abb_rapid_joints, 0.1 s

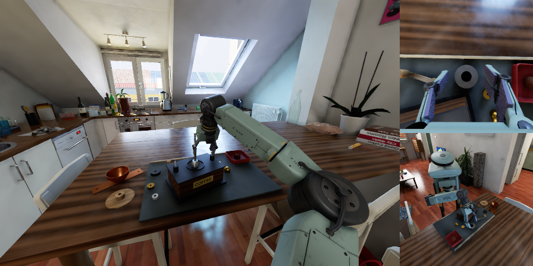R joints 37 110 -66 86 -82 92 26, 804 130 68, 37 20 -91, 48 -88 0, 74. Torso joints 600. Base. Head 13 19. Camera 247 21 352, 92 21 -32, 22 -97 0
MoveAbsJ [36.9,109.7,-65.7,86.2,-82.0,92.1,26.2], vmax, fine, tool0;
g_MoveTo 73.5;
Set_torso [599.7];
Set_base [0.0,0.0,0.0];
Set_head [12.9,19.0];

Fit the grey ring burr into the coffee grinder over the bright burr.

MoveAbsJ [37.4,108.9,-66.3,87.4,-82.5,91.3,26.7], vmax, fine, tool0;
Set_base [-0.1,0.1,0.0];
